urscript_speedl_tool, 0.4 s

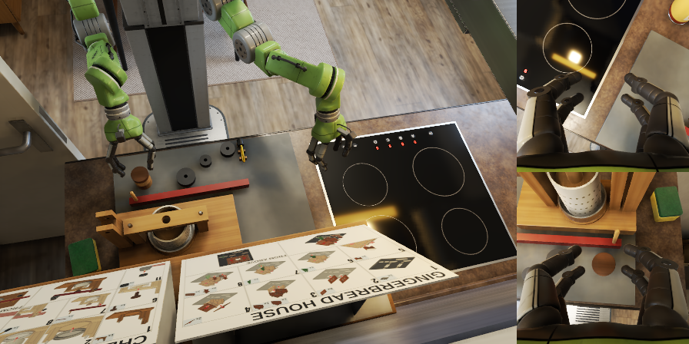R -260 928 406, 18 79 -59, -96 0 -29, 59, tips 19 -38 146, 18 37 146, -18 37 146, -18 -38 146. L 291 908 449, 26 90 -35, -80 0 -60, 61, tips 18 39 147, 18 -38 147, -18 -39 147, -18 38 147. Base. Camera 1057, 8 91 40, 100 -9 0

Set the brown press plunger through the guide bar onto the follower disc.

speedl(in_tool([-0.016, -0.001, 0.044, 0.00, 0.00, 0.00]), a=5) # right
rq_move(134) # right
set_thumb([0.000, 0.000, 0.000]) # right
set_index([0.000, 0.000, 0.000]) # right
set_middle([0.000, 0.000, 0.000]) # right
set_ring([0.000, 0.000, 0.000]) # right
speedl(in_tool([0.000, 0.000, 0.000, 0.00, 0.00, 0.00]), a=5) # left
rq_move(132) # left
set_thumb([0.000, 0.000, 0.000]) # left
set_index([0.000, 0.000, 0.000]) # left
set_middle([0.000, 0.000, 0.000]) # left
set_ring([0.000, 0.000, 0.000]) # left
set_base([0.000, 0.000, 0.000])
